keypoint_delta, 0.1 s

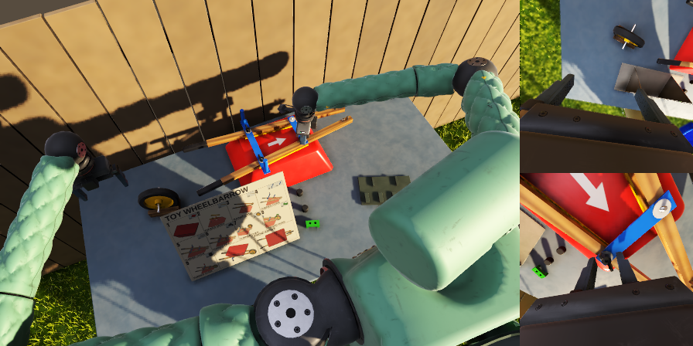R 80 1139 806, 0 100 0, 18 0 98, 36. L -519 899 483, 0 100 0, 94 0 35, 110. Base. Camera 1303, -7 87 50, 100 8 0

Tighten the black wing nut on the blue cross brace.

R500501500506501535493500466 L500500500500500500500500500 B500500500
